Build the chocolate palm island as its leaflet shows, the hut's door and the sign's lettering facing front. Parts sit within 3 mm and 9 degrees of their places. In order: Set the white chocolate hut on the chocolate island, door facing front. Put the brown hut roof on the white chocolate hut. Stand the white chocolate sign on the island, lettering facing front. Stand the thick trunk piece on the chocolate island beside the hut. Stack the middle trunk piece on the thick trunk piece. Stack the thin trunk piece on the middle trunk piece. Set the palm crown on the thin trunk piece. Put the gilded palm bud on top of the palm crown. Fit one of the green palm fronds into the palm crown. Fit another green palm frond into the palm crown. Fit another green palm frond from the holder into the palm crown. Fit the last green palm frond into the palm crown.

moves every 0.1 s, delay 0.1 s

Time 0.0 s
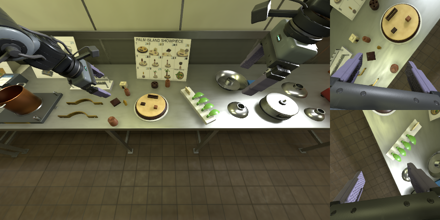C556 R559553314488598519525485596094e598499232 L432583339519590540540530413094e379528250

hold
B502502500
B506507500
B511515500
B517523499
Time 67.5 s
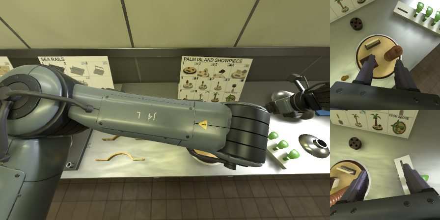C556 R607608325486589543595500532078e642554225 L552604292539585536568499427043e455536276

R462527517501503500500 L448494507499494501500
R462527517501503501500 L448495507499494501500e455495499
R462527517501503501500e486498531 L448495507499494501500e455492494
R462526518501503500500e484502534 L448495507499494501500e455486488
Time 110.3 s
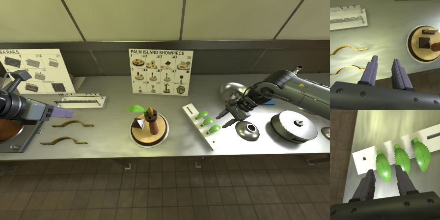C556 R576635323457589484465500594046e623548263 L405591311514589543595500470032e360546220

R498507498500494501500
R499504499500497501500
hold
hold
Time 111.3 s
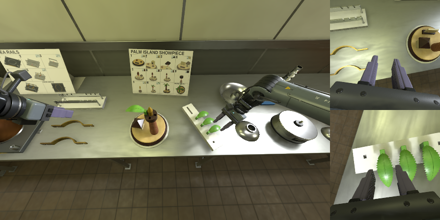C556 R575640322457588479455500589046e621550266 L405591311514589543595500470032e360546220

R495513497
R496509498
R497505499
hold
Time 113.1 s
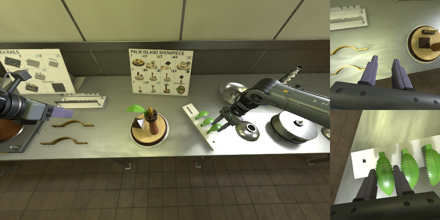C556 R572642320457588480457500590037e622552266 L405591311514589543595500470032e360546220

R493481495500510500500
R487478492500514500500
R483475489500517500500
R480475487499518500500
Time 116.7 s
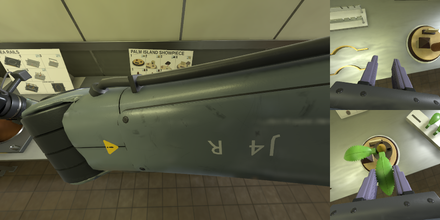C556 R483591303508590542599499484037e547504258 L405591311514589543595500470032e360546220

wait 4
R500501500
R499503500
R499505500
R499506500
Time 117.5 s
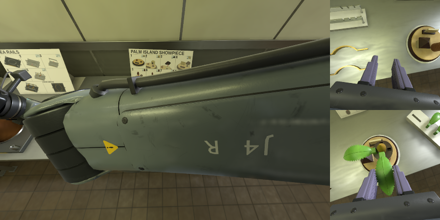C556 R483592303508590542599499484037e546505258 L405591311514589543595500470032e360546220

R500506500500500501500
R500506500
R500505500
R500505500
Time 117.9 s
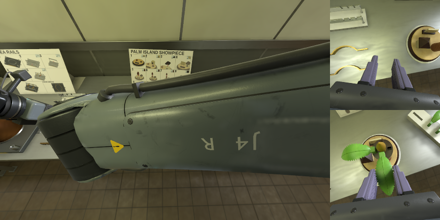C556 R483595303507591542599500484037e546506260 L405591311514589543595500470032e360546220

R500506500
R500506500
R500505500
hold
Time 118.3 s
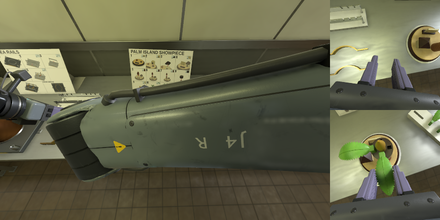C556 R483597303507590542599500484037e546507261 L405591311514589543595500470032e360546220

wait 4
R500500500500500500512
hold
hold
hold
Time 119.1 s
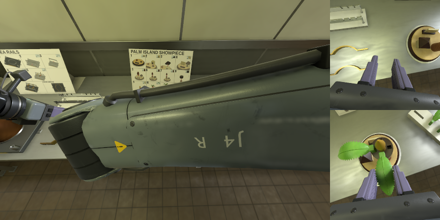C556 R483597303507590542599500484040e546507261 L405591311514589543595500470032e360546220

hold
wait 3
R500492498
R499484496500500500497
R499480495499498500500
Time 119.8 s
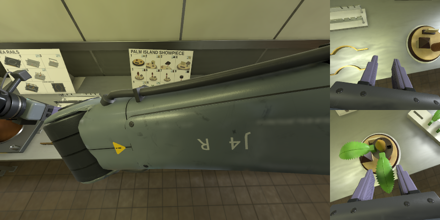C556 R483595303507591542599500484049e546506261 L405591311514589543595500470032e360546220

R501482495498494500500
R507488498497490500500
R513494502496486500500
R518500505495483500500
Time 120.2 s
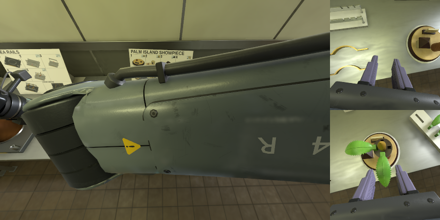C556 R484589301502592539600500495046e551503258 L405591311514589543595500470032e360546220

R522504507495482500500e536501505
R525507508494483499500e535503504
R526508509494483499500
R527510510495482499500
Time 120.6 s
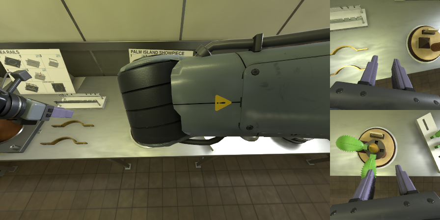C556 R494593299494594532598500519046e568506256 L407593306514589543595500470032e362549215

R528511510495482499500
R529512510495483498500
R530512510496483497500
R529512511496482497500
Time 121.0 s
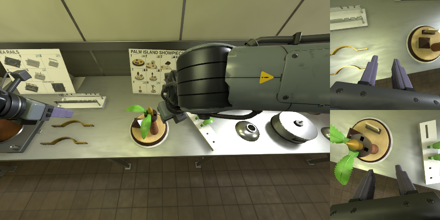C556 R507596309489597521588500547046e580508263 L405591311514589543595500470032e360546220

R529511511496482497500e516504499
R530511511496483497500e512503498
R530511511496483497500
R530512511496482496500
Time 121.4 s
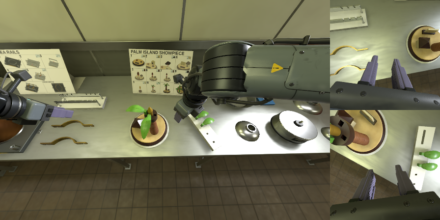C556 R521603309489599512572500569046e589513258 L407593306514589543595500470032e362548215

R530512511497482496500e507507504
R530511511497483496500e510512508
R531511511497483495500e510516510
R531512512498482495500e509517510
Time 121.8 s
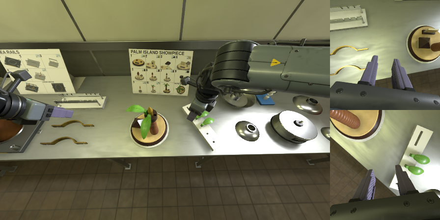C556 R535608314492600504551500586046e593517259 L407593306514589543595500470032e362548215

R530512511498482495500e506513508
R530512511498483495500e505512508
R529513511499483494500e503510507
R527515510499482494500
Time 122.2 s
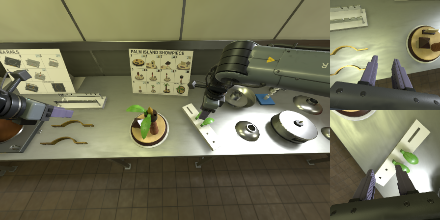C556 R547611324499600500527500596046e595521268 L405591311514589543595500470032e360546220

R525516510499482495500e499507506
R523518510500482495500e502511507
R521520508500482494500e501510507
R518522507501483494500e500510507
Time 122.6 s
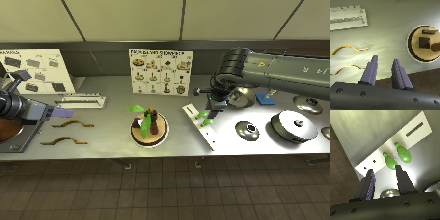C556 R559621323507600500499500600046e597527266 L407593306514589543595500470032e362548215

R515523507501483495500e503514507
R513526506501482495500e503515508
R511527506501483495500e503516508
R508526504502485496500e504517507
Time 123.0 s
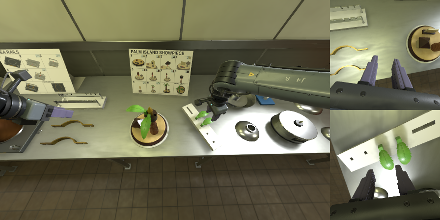C556 R565632326515599504473500596046e598533269 L407593306514589543595500470032e362548215

R506523503502487496500e504514505
R504517502501490497500e503511504
R502512502501493498500e503509503
hold
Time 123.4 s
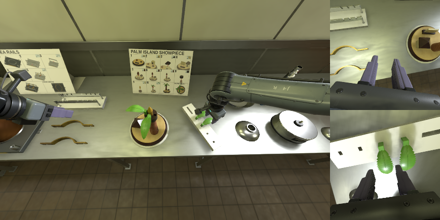C556 R566639332518598509456500590046e598537277 L405591311514589543595500470032e360546220

hold
R500500500
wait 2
R500506500
R501511501
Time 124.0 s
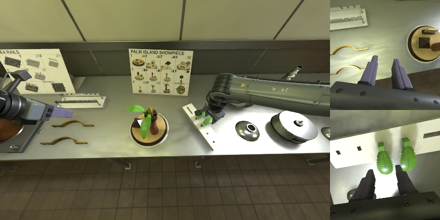C556 R567640332519598510455500589046e598538277 L405591311514589543595500470032e360546220

R502514502
R502513502
R502512501
R502509501
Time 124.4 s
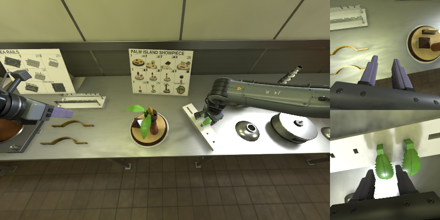C556 R567646333519598509455500589046e598541279 L405591311514589543595500470032e360546220

R501505501500501500500
hold
R500500500
R501500500500500500485
hold
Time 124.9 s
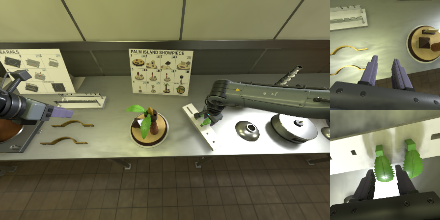C556 R568648333519598509455500590046e598542280 L405591311514589543595500470032e360546220

R500500500
hold
hold
hold
